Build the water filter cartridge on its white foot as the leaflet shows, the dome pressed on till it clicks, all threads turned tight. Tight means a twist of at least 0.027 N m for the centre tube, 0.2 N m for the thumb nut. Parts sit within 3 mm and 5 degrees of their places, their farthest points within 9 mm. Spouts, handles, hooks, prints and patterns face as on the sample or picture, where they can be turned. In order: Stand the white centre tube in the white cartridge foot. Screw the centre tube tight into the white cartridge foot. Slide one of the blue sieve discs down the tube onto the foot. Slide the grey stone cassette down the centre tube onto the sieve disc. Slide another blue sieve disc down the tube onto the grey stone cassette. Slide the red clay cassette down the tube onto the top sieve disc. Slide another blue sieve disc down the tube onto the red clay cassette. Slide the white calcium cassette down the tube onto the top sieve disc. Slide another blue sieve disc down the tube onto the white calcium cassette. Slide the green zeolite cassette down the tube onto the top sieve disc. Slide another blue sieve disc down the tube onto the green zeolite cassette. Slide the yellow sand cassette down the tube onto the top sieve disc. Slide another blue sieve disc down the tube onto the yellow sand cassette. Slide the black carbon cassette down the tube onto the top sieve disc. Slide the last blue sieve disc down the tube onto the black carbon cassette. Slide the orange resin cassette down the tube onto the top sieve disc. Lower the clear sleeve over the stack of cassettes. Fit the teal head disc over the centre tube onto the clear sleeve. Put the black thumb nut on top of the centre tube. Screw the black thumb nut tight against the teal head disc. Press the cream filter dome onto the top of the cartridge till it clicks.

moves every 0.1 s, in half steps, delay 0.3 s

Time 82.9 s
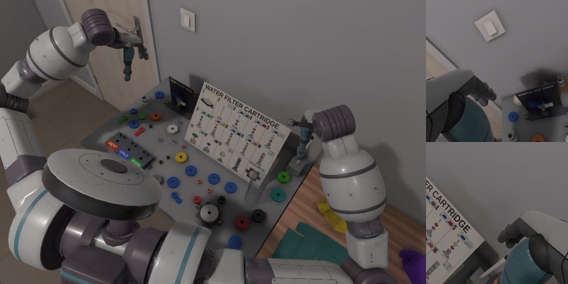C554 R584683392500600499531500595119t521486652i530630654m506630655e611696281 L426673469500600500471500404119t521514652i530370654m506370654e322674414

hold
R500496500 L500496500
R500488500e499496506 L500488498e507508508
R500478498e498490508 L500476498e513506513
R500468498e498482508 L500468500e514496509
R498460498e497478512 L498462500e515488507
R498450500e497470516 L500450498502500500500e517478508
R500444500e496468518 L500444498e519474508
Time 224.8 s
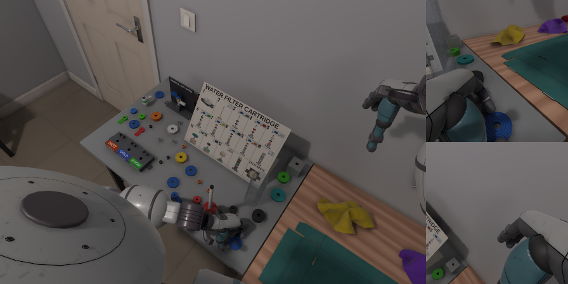C554 R604625362501600500531500595119t521486652i530630654m506630655e625648259 L530764326529588463421500439030t525476639i524407640m509446592e380722351

L500506500t499496495i501505496
L502506498t500495496
Lt501495499i501506499
Lt500501502i500499500
L500500500t500500502i500501500m500500499
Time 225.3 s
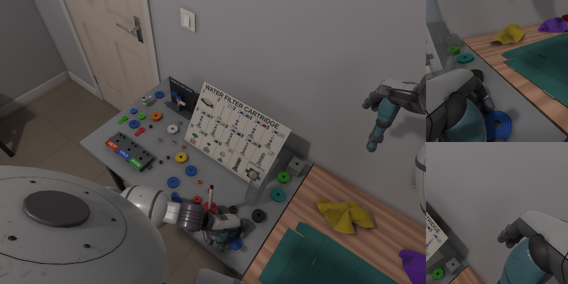C554 R604625362500600500531500595119t521486652i530630654m506630655e625648259 L530765326529588463421500439030t524476634i524408636m509445593e380722351

Lt500497501i501503499m500501496
hold
Lt500496497i501504498m500500496
Lm500500496
Lt500495498i500505499m500500496
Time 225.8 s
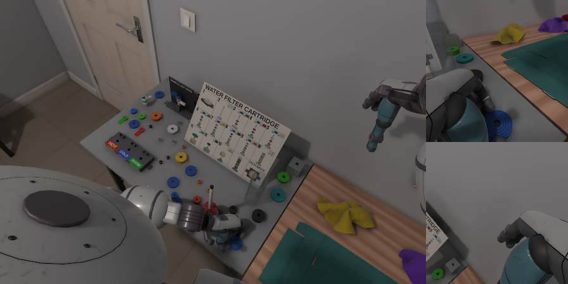C554 R604624362500600500531500595119t521486652i530630654m506630655e625648259 L531765326529588463421500439027t524475635i525409635m509446590e380722351

L500494500m500500496
L500484500t500496499m500500496
L500468502m500500496
L499450504
L496426507502500502500m500499497e508474528
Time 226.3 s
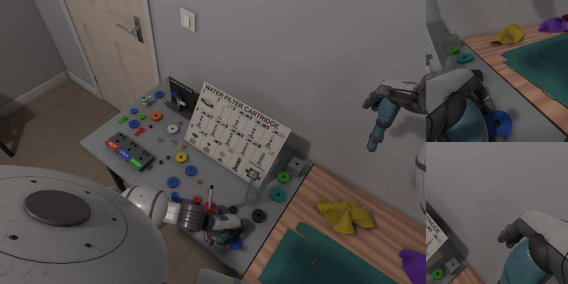C554 R604624362500600500531500595119t521486652i530630654m506630655e625648259 L531764326529588463421500439026t524474634i525410635m509446584e380722351

L494408511e510464539
L492394519502500502500e510456547
L489394520502500502500e510454547
L487392522502502502500e510448549
L484392525502504502500e507442551
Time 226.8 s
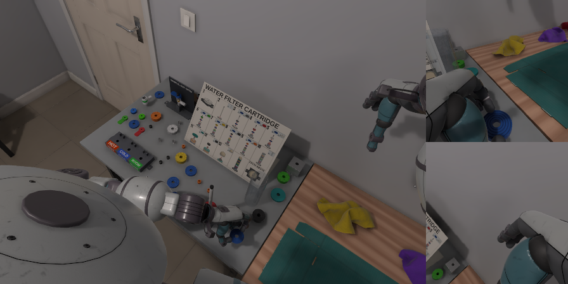C554 R604624362500600500531500595119t521486652i530630654m506630655e625648259 L530747328528589464421500438026t524474633i525410635m509445580e381717356

L481394531502504502500e503438552
L476396534502506502500e496434548
L469400538500508500500e478430542
L460408544500508500500e461426537
L446420552498508500500
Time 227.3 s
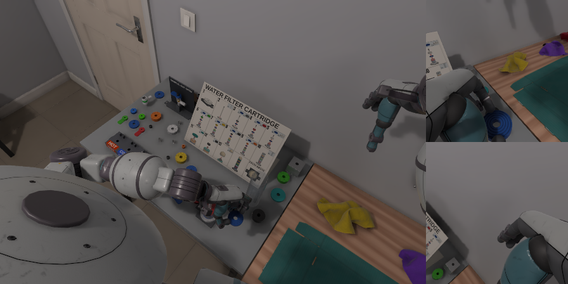C554 R604625362500600500531500595119t521486652i530630654m506630655e625648259 L525718335526590465420500440026t524474633i525410635m509445579e383703369

L439432556496508499500
L434456557495506497500
L439480552495502497500
L460506534
L482518515
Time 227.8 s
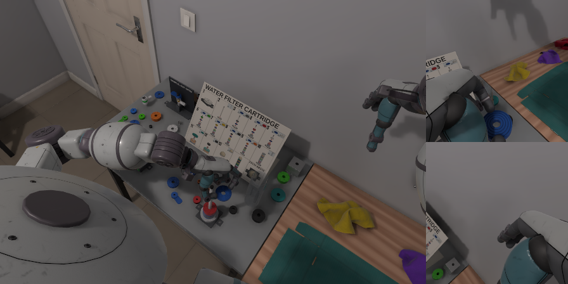C554 R604625362500600500531500595119t521486652i530630654m506630655e625648259 L512697347524590463416500446026t524474633i525410635m509445579e371686377

L497518503
L502508500
hold
hold
hold
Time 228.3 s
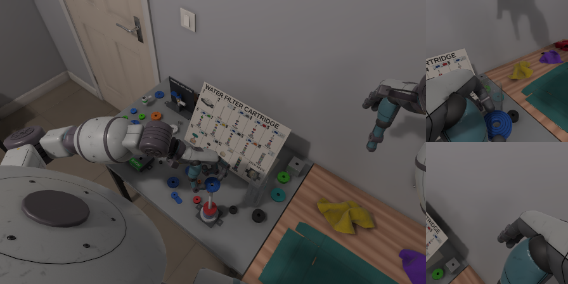C554 R604624362500600500531500595119t521486652i530630654m506630655e625648259 L505698353525588461416500446026t524474633i525410635m509445579e358683373

hold
L500508502
L497516503
L497524503
L498530502
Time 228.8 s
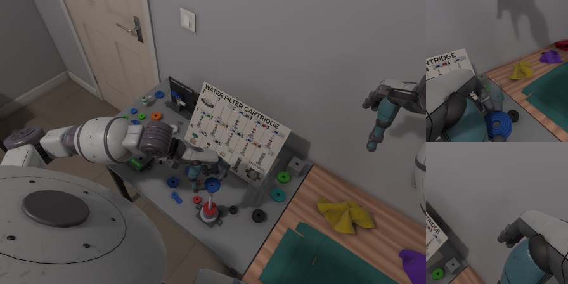C554 R604624362500600500531500595119t521486652i530630654m506630655e625648259 L505699353525588461416500446026t524474633i525410635m509445579e358683373

L498544500
L500560500e489522483
L500580500e489528477
L500596500e488538469
L500604500e489542465
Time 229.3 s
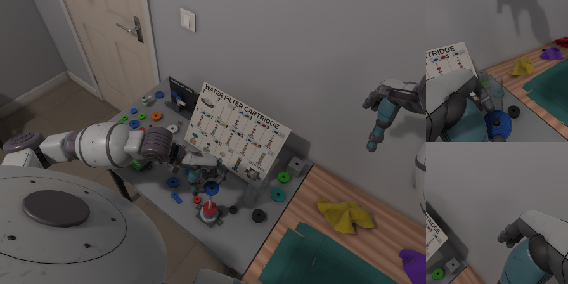C554 R604624362500600500531500595119t521486652i530630654m506630655e625648259 L504707354525588461416500446026t524474633i525410635m509445579e356686370

L500602500e491540467
L498590500e494534472
L500572500e495526478
L500550500
L500534500
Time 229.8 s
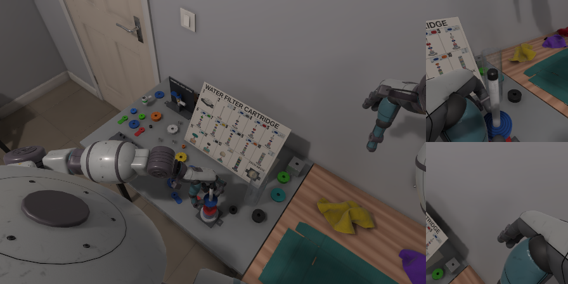C554 R604625362501600500531500595119t521486652i530630654m506630655e625648259 L504732354525588460416500446026t524474633i525410635m509445579e354695363

L500522500
L500516500
L500512500
L500512500
L500508500
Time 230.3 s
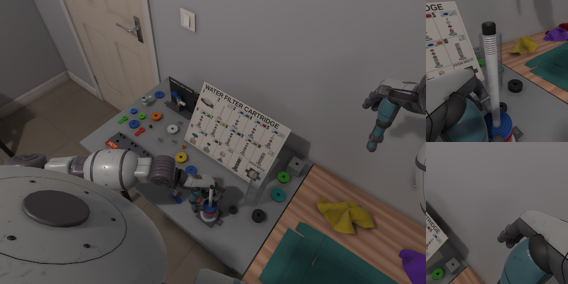C554 R604624362500600500531500595119t521486652i530630654m506630655e625648259 L504743354525588461416500446026t524474633i525410635m509445579e353700359

hold
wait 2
L500498500t500498499i501503499
Lt499500500i500501500
L500496500t500501500i500499500
L500494502
